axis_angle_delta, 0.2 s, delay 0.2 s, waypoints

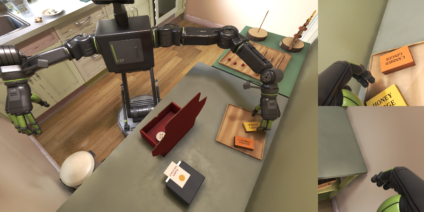R 489 -314 1055, 0 0 -100, 100 0 0, 96, tips 15 -12 123, 21 106 124, 4 106 125, -13 107 122, -28 104 102. L 526 589 854, 0 1 -100, -100 8 0, 65, tips 15 -7 124, 24 -86 126, 6 -87 126, -10 -40 66, -21 -39 59. Base. Camera 851 100 1534, -59 4 -81, 13 99 -4

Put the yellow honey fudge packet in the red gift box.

right position: 0.0 -0.1 0.0
left position: 0.0 0.0 -4.4; rotation: -0.55 -0.84 0.01 0.1; gripper: 6.2; thumb: 0.0 -0.2 0.0; index: 0.0 0.2 0.0; middle: 0.0 0.2 0.0; ring: 0.0 0.0 0.0; little: 0.0 0.0 0.0
base: 0.0 0.0 0.0
